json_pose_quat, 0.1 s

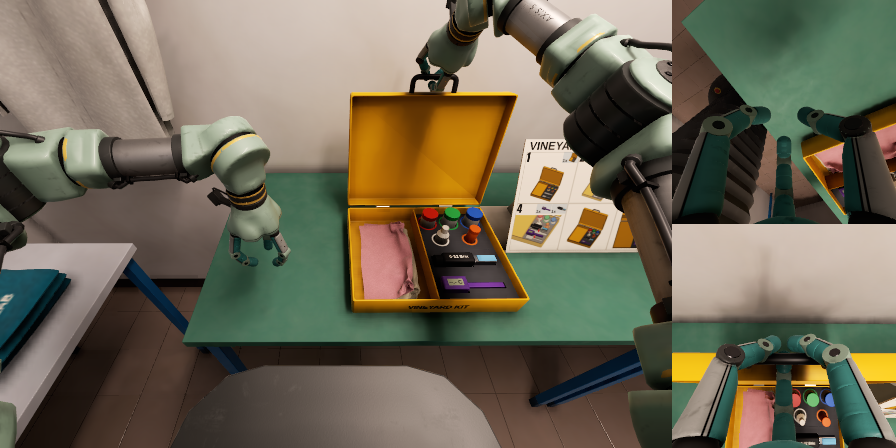R 801 -226 384, 66 0 -75, -37 -87 -33, 9, tips 0 -13 147, 11 6 147, -10 6 147. L 451 141 169, 0 0 -100, 100 1 0, 35, tips 0 26 146, 22 -13 147, -22 -13 147. Base. Head 0 46. Camera 108 0 618, 69 0 -72, 0 -100 0
{"right": {"position": [0.801, -0.226, 0.384], "rotation": [0.092, -0.904, 0.238, -0.342], "gripper": 0.009, "thumb": [0.000, -0.013, 0.147], "index": [0.011, 0.006, 0.147], "middle": [-0.010, 0.006, 0.147]}, "left": {"position": [0.451, 0.141, 0.169], "rotation": [0.000, 0.704, 0.710, 0.000], "gripper": 0.035, "thumb": [0.000, 0.026, 0.146], "index": [0.022, -0.013, 0.147], "middle": [-0.022, -0.013, 0.147]}, "base": [0.000, 0.000, 0.000], "head": [-0.001, 0.803]}

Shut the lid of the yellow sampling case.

{"right": {"position": [0.800, -0.227, 0.384], "rotation": [0.092, -0.905, 0.238, -0.341], "gripper": 0.000, "thumb": [0.000, -0.006, 0.144], "index": [0.004, 0.002, 0.143], "middle": [-0.002, 0.002, 0.143]}, "left": {"thumb": [0.000, 0.025, 0.146], "index": [0.023, -0.013, 0.147], "middle": [-0.023, -0.013, 0.146]}, "head": [0.000, 0.802]}
